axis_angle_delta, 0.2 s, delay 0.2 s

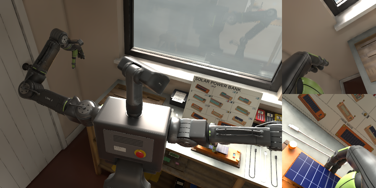R 280 -410 52, 1 1 -100, 98 -20 1, 50, tips 15 11 125, 24 76 125, 6 77 125, -10 42 58, -22 41 53. L 401 445 395, 0 0 -100, -100 0 0, 96, tips 15 12 123, 21 -106 124, 4 -106 125, -13 -107 122, -28 -104 102. Base. Camera -556 -154 1006, 77 17 -62, 24 -97 3

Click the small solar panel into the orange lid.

right position: 0.2 -0.1 -0.9; rotation: -0.52 -0.85 -0.02 0.5; gripper: 3.5; thumb: 0.1 0.9 -0.1; index: 0.0 -0.4 0.0; middle: 0.0 -0.4 -0.1; ring: 0.0 0.0 0.0; little: 0.0 0.0 0.0
left position: 0.0 0.0 0.0; rotation: -0.39 0.92 0.03 0.1
base: 0.0 0.0 0.0
